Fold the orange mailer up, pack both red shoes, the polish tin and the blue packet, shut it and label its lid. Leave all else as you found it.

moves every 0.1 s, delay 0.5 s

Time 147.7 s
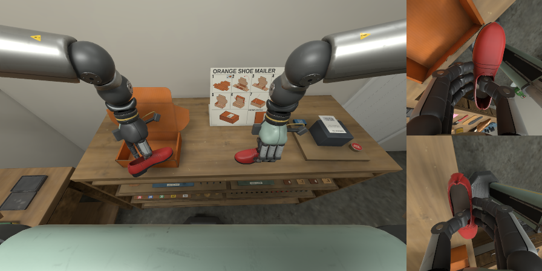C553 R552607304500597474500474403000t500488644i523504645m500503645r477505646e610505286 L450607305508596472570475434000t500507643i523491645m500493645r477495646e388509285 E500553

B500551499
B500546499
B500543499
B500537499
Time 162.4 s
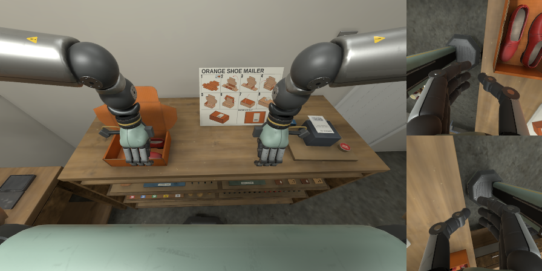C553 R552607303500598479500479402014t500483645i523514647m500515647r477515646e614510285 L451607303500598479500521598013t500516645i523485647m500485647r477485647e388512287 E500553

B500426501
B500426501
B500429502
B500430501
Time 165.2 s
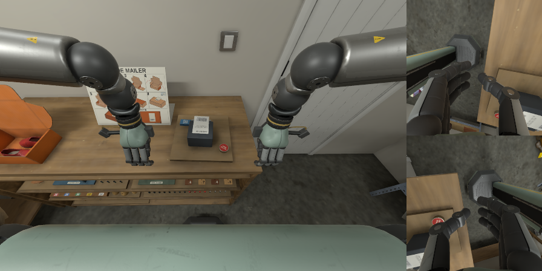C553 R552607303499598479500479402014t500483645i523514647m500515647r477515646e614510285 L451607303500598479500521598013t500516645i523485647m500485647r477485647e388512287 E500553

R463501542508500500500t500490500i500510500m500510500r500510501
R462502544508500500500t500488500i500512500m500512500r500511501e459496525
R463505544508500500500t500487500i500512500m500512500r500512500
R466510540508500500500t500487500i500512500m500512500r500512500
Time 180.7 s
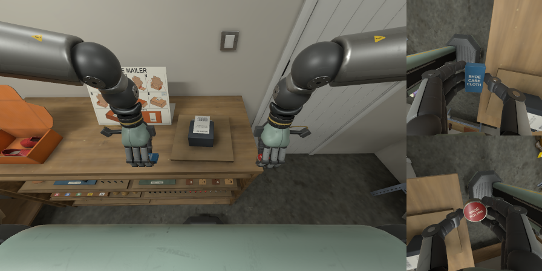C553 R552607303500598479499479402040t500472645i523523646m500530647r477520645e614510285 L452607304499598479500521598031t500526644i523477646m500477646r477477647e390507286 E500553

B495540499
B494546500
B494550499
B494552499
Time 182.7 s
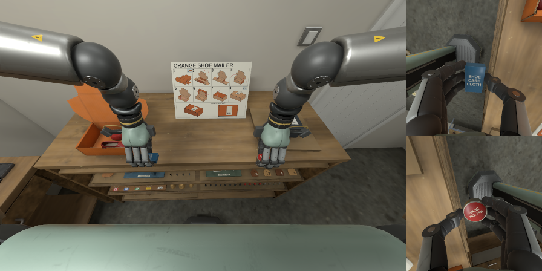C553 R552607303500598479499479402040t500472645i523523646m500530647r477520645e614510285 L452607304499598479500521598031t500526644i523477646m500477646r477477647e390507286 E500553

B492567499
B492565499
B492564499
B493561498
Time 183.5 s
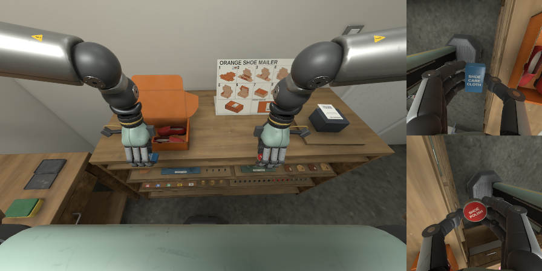C553 R553607304500598479499479402040t500472645i523523646m500530647r477520645e615510285 L452607304500598479500521598031t500526644i523477646m500477646r477477647e391507286 E500553

B495543499
B495539499
B496534499
B496529499
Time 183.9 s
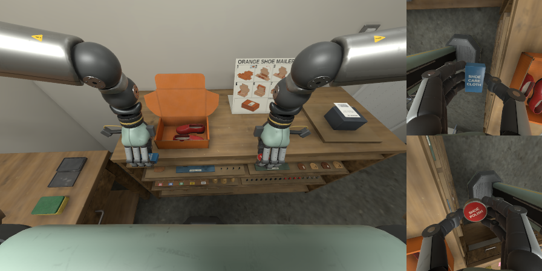C553 R553607304500598479499479402040t500472645i523523646m500530647r477520645e615510285 L452607304500598479500521598031t500526644i523477646m500477646r477477647e391507286 E500553

B497524500
B498520500
B499514500
B499509500
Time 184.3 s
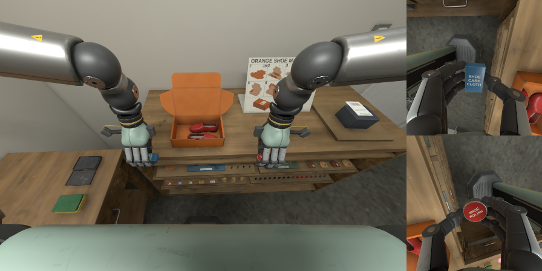C553 R553607304500598479499479402040t500472645i523523646m500530647r477520645e615510285 L452607304500598479500521598031t500526644i523477646m500477646r477477647e391507286 E500553

hold
hold
hold
hold
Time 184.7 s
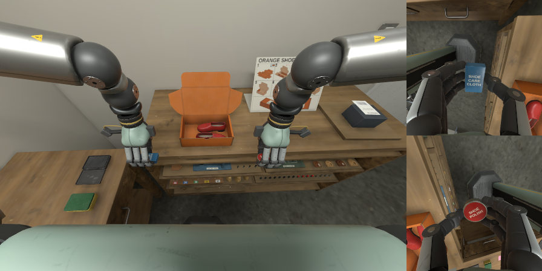C553 R553607304500598479499479402040t500472645i523523646m500530647r477520645e615510285 L452607304500598479500521598031t500526644i523477646m500477646r477477647e391507286 E500553

hold
hold
L512501518502500500500
L524502537505499500500
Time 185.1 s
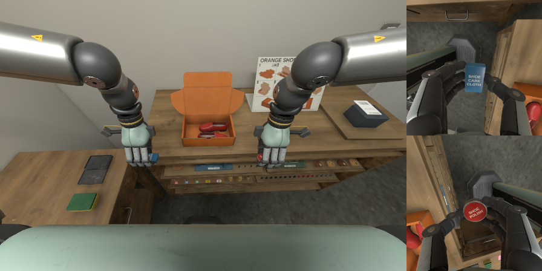C553 R552607304500598479499479402040t500472645i523523646m500530647r477520645e614510285 L452607304500598479500521598031t500526644i523477646m500477646r477477647e390507286 E500553

L530502544505499500500
L530502544506500500500e536499523
L529502543506500500500e537499521
L528502542506499500500e536502519
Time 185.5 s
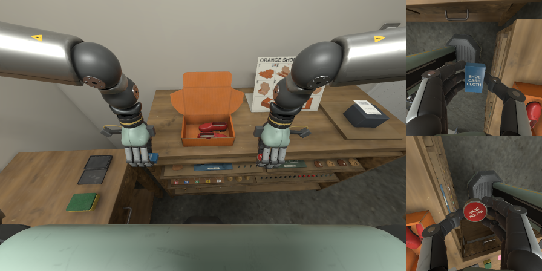C553 R553607304500598479499479402040t500472645i523523646m500530647r477520645e615510286 L454607307500598480500520598031t500526644i523477646m500477646r477477647e394507289 E500553

L528502543506499500500e536504518
L528502544507499500500e537506517
L528503544507499499500e537508516
L528506543506500499500
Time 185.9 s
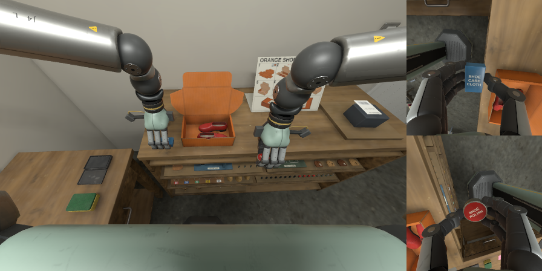C553 R552607303500598479499479402040t500472645i523523646m500530647r477520645e614510285 L466609326499599487499513599031t500526644i523477646m500477646r477477647e408506298 E500553

L524515539504500500500
L519526533503500500500
L510540521
L502549510
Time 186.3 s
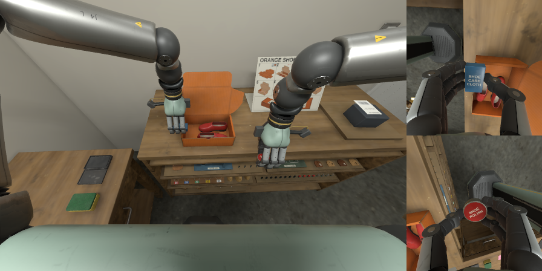C553 R552607303500598479499479402040t500472645i523523646m500530647r477520645e614510285 L477610344499600495498505600031t500526644i523477646m500477646r477477647e420508304 E500553

L498554502e502539514
L497551499e500539512
L498537498
L499520499
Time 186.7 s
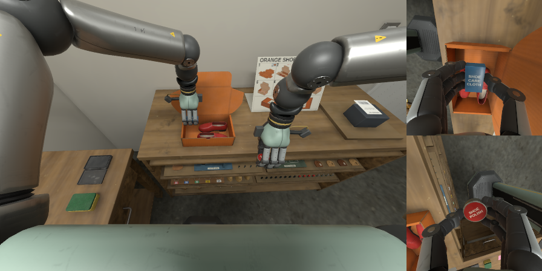C553 R552607303500598479499479402040t500472645i523523646m500530647r477520645e614510285 L487621361500600499498501600031t500526644i523477646m500477646r477477647e437518312 E500553

L500508499
L500504498
hold
hold
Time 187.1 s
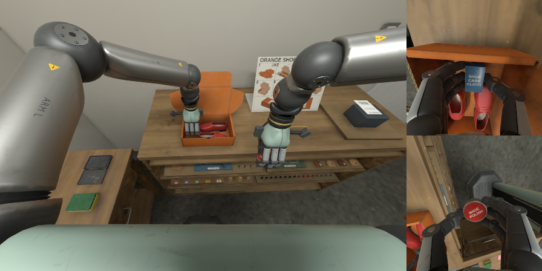C553 R552607303500598479499479402040t500472645i523523646m500530647r477520645e614510285 L487642362500600500498500600031t500526644i523477646m500477646r477477647e439533317 E500553

hold
hold
hold
Lt500492498i500505499m500505499r500505499
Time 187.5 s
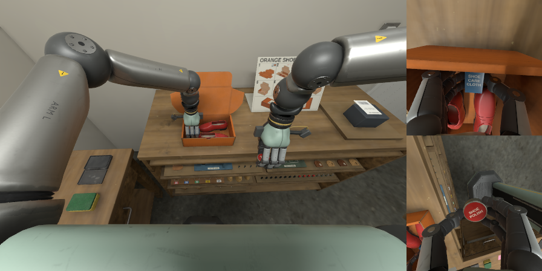C553 R552607303500598479499479402040t500472645i523523646m500530647r477520645e614510285 L487644362500600500498500600031t500525644i523476647m500477647r477477647e438534318 E500553

Lt500497500i500502500m500502500r500502500
Lt500501500i500499500m500499500r500499500
hold
Lt500501500i500499500m500499500r500499500
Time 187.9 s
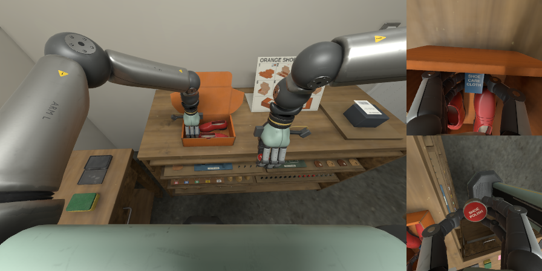C553 R552607303500598479499479402040t500472645i523523646m500530647r477520645e614510285 L487644362500600500498500600031t500525644i523476647m500477647r477477647e438534318 E500553

Li500499500m500499500r500499500
Lt500503500i500497500m500497500r500497500
Lt500507500i500494500m500494500r500492500
Lt500507500m500494500r500491500
Lt500504500r500491500
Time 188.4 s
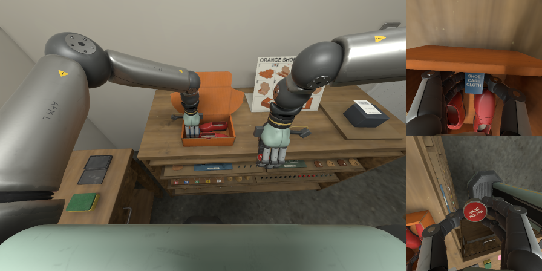C553 R552607303500598479499479402040t500472645i523523646m500530647r477520645e614510285 L487644362500600500498500600034t500527645i523475647m500475647r477476647e439534317 E500553

L499499499
hold
L499498499r500499500
L499494499r500502500
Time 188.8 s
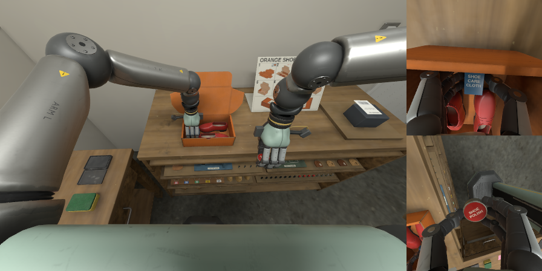C553 R552607303500598479499479402040t500472645i523523646m500530647r477520645e614510285 L487644362500600500498500600042t500531645i523471647m500471647r477472647e439534317 E500553

L499488499r500503500
L499478499r500503500
R496499501 L499468499
R481500514502500500500 L499456499
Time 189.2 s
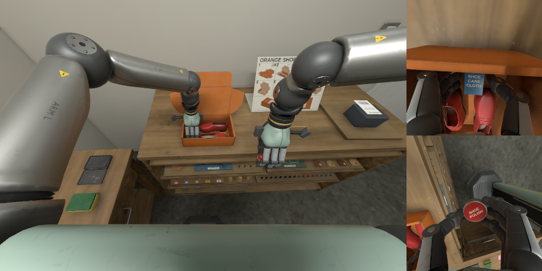C553 R552607303500598479499479402040t500472645i523523646m500530647r477520645e614510285 L487644362500600500498500600047t500533645i523469647m500469647r477465647e439534317 E500553

R465501528504499500500 L498447497
R456502534505499500500 L491447488
R454501536505499500500e455496528 L484454477498500500500
R456501535505500500500e455497524 L477469464496500500500
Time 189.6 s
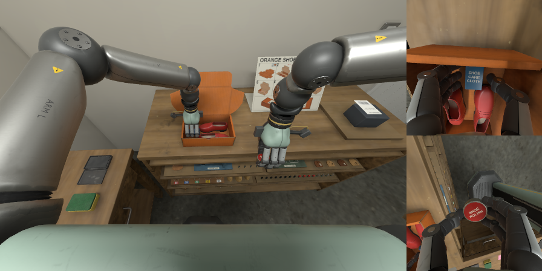C553 R552607303500598479499479402040t500472645i523523646m500530647r477520645e614510285 L487637362500600500498500600047t500533645i523469647m500468647r477467647e437529316 E500553

R457501534506500500500e455500521 L472484455495500500500e465484485
R456502535506499500500e455502519 L470492451494500500500
R457501535506499500500 L470496451494501500500
R457501536506499501500 L469497450494501500500
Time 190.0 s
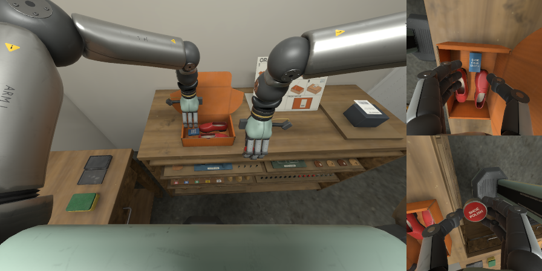C553 R537608316500599484500484401040t500472645i523523646m500530647r477520645e597508297 L485616358500600500498500600047t500533645i523468647m500468647r477468647e430515310 E500553

R457502536505499501500 L469497450494501500500
R457501535505500500500 L470496451494500500500
R458502534505500500500 L470497451494500500500e466500478
R459505535 L470497450494501500500e467500475
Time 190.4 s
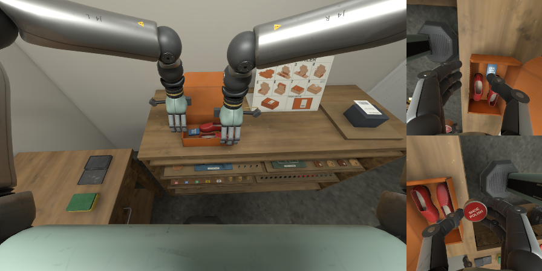C553 R519608331501600491501491400040t500472645i523523645m500530647r477520645e578508305 L474609340500600494498506600047t500533645i523468647m500468647r477468647e414510303 E500553

R463512534 L472496453494501500500
R476528526502500500500 L483498471
R490544516 L496499490
R500554508501500501500
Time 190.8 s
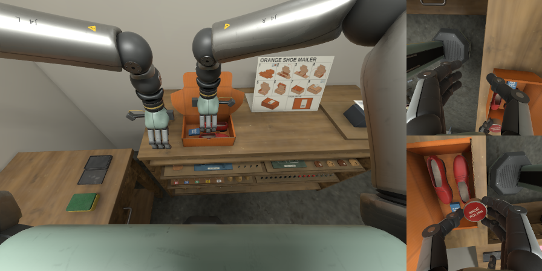C553 R500609347501600498502498400040t500472645i523523645m500530647r477520645e556512309 L460608318501599486499514599047t500533645i523468647m500468647r477468647e397510293 E500553

R504554503 L504499500499500501500
R503537500e499529507
R501520497
R501507498
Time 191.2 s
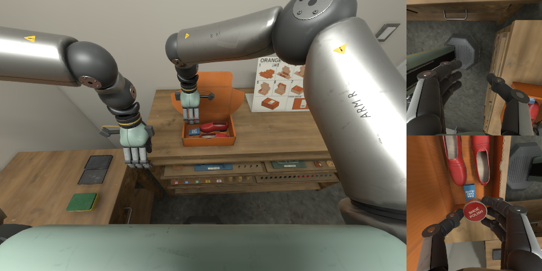C553 R487618361501600500502500400040t500472645i523523645m500530647r477520645e540524312 L451607303501598481500519598047t500533645i523468647m500468647r477468647e388511286 E500553

R501504498
hold
hold
R502500499
